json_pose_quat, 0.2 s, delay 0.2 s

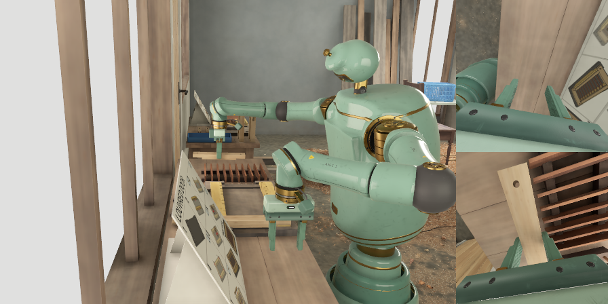R 529 -480 69, 1 -1 -100, 5 100 -1, 40. L 399 362 84, 0 0 -100, 100 1 0, 56. Base. Camera 598 1220 553, -6 -96 -27, -100 6 2
{"right": {"position": [0.529, -0.480, 0.069], "rotation": [0.005, 0.023, 1.000, -0.003], "gripper": 0.040}, "left": {"position": [0.399, 0.362, 0.084], "rotation": [0.001, -0.704, -0.710, 0.001], "gripper": 0.056}, "base": [0.000, 0.000, 0.000]}

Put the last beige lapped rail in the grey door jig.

{"right": {"position": [0.503, -0.387, 0.076], "rotation": [0.000, 0.013, 1.000, 0.002], "gripper": 0.030}, "left": {"rotation": [0.000, -0.704, -0.710, 0.000]}}
